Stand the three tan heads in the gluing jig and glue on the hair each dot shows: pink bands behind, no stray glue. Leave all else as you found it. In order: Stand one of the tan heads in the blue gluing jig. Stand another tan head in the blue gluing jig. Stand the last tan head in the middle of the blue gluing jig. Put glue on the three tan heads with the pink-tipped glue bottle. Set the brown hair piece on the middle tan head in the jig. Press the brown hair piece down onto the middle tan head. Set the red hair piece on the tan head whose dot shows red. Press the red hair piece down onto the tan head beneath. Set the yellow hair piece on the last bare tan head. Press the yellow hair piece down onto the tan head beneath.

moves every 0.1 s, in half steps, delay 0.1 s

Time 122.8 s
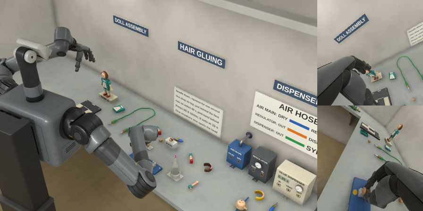C535 R471819610499600500459500591000t516534624i524557624m506545565r487542558e480761501 L403728675500600500449500414096t517513622i529394623m506393625r482393621e308721651

Rt501492500i501511501m500499505r500499504
Rt500494499i501511500m500500506r500499505
Rt500497500i501506500m500500506r500499505
Ri500499500m500500505r500499505
hold
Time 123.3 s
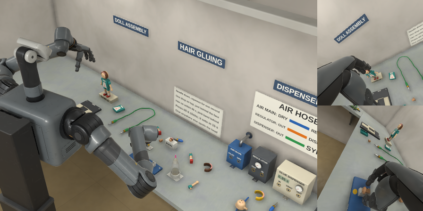C535 R471819610499600499459500591013t517527624i525569625m506544572r487541564e480761501 L403728675500600500449500414096t517513622i529394623m506393625r482393621e308721651

Rt500501500
Rm500500501
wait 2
Lm500501500
Lm500515500r501508501
Lm500547486r503537497
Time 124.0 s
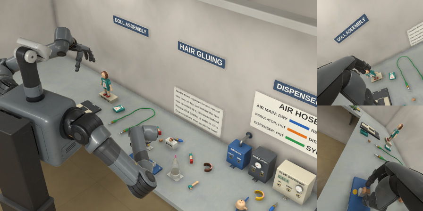C535 R471819610499600499459500591011t517527624i525565625m506544575r487540566e480761501 L403728675500600500449500414096t517513622i529394623m506397625r482395621e308721651

Li500501500m500555466r505562472
Lm500543454r504555453
Lm500519464r502529451
hold
Lr500500490
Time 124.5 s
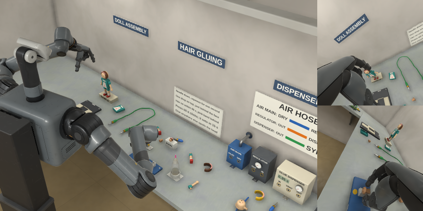C535 R471819610499600499459500591011t517527624i525565625m506544575r487540566e480761501 L403728675500600500449500414071t517513622i529395624m506456577r487460570e308721651

Lr500500497
R500496500 L502518499500498500500t500495502i499510502
R500486500 L508552498500494500500t500489502i499516502
R500472500 L513586494500490500500i499515501
R504456500 L517610494500488500500t500489501i499511500
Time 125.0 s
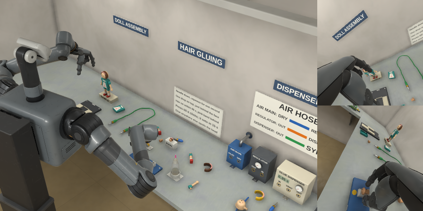C535 R471816610499600499459500591011t517527624i525565625m506544575r487540566e481760501 L405738675500600500453500412055t517504624i528409625m506456575r487460567e308725650

R515438502 L517622494500486500500t500489500i499510500
R534420505e524474504 L519626493500484500500t500490500i499511500
R552408508 L519628493500484500500t500491500i499511500
R565404510 L519628493500486500500t500490500i499511500
R573404512 L519626493500486500500t500491500i499513500e519550486
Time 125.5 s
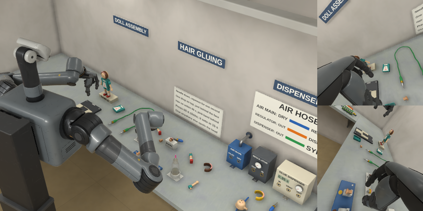C535 R482795611499600500459500591011t517527624i525565625m506544575r487540566e488752502 L410772673500600499466499406032t517490624i526425625m506456575r487460567e311740647

R575404511 L519626493500486500500t500492500i500506500e524548485
R573408512 L517622494500486500500t500492499i500506499
R570412511 L515618493500486500500t500490500
R559434508 L515604493500488500500t500498499i500505499
R546470507 L511584495500490500500t501488497i499516495m500500497r500500498
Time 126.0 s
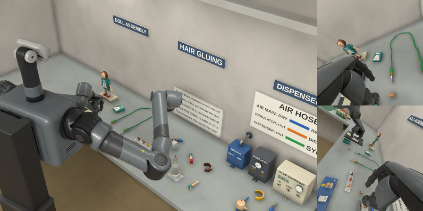C535 R500772614499600500459500591011t517527624i525565625m506544575r487540566e495742509 L415804671499600498478498402015t517477624i525435624m506456575r487460567e318753642

R530494503 L508554498502494499500t500497500i500500501m500500499r500500499e515518491
L503524498
Lt499499500i500496501
R498500501 Lt499499500i500497500m500500501
L497500499i500498500
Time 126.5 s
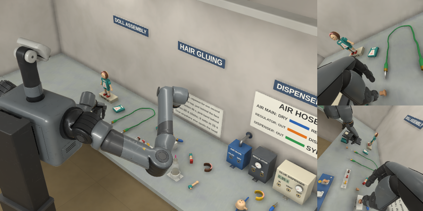C535 R504771614499600499459500591011t517527624i525565625m506544575r487540566e496742510 L416811671500600499480499402008t517472623i525438624m506456574r487460566e320756641

hold
L500514500
L499538498500502500500
L496552498500504500500
L496548498
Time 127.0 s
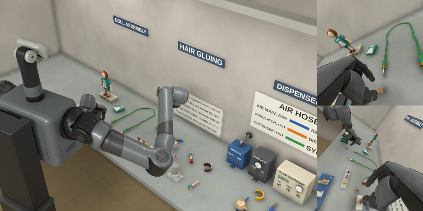C535 R504771615499600499459500591011t517527624i525565625m506544575r487540566e496742510 L415818670500600499479499402010t517472623i525435625m506456575r487460566e320758639

L499536498
L500524500
L500516500
L500514500
L500510500
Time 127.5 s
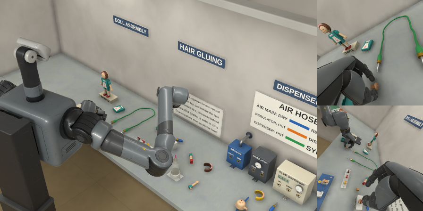C535 R504771615499600499459500591011t517527624i525565625m506544575r487540566e496742510 L415825670500600499479499402010t517472623i525436625m506456575r487460566e321760637

hold
hold
hold
Lt500496500i499504500
L497502499
R500500500
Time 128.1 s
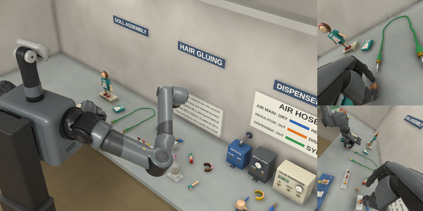C535 R504771614499600499459500591011t517527624i525565625m506544575r487540566e496742510 L415825670500600499479499402006t517470623i525438625m506456575r487460566e321760637

Lt500497500i499505500
L499502498t500497500
Lt500497500i499505500
Lt500497501i499506500
Lt500497501
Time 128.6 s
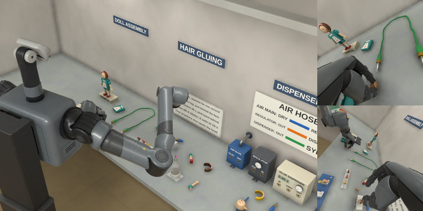C535 R504771614499600499459500591011t517527624i525565625m506544575r487540566e496742510 L415825670500600499479499402000t517466624i524443625m506456575r487460566e321760637

Lt501500500i500502499
Lt501496498i500505497m500500499
Lt501493497i499507497m500500497r500500497
hold
Lm500500497r500500497
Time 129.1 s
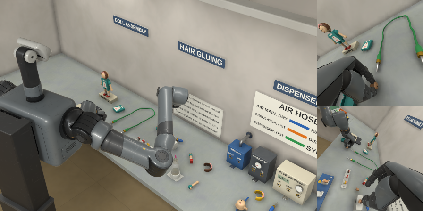C535 R504771614499600499459500591011t517527624i525565625m506544575r487540566e496742510 L415825670500600499479499402000t516465623i524445625m506456572r487460564e321760637

Lm500500497r500500497
hold
L498500501m500500497r500500497
L498490501e498490508
L500474500m500500497r500499498
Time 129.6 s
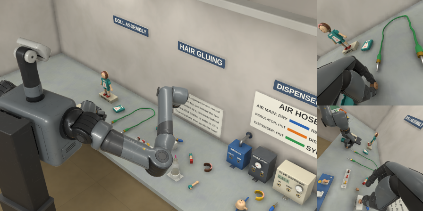C535 R504771614499600499459500591011t517527624i525565625m506544575r487540566e496742510 L415825670500600499479499402000t516465623i524445625m506456568r487460560e320759638

L505450497500502500500
L512436485500508500500
L539440460500526500500t502494499m500499498r500499499
L564454432500542500500e525488518
L580474416500552500500e538492516
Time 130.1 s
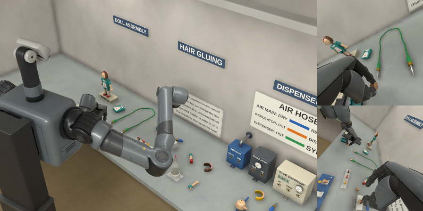C535 R504771614499600499459500591011t517527624i525565625m506544575r487540566e496742510 L423811662500600499462499408000t516465623i524445625m506455565r487459558e322756641

L585488413500556500500e546498509
L588496411497558499500e554500507
L586498410497558499500e558498507
L586498410499558498500e562496506
L586498410499558498500e568494503
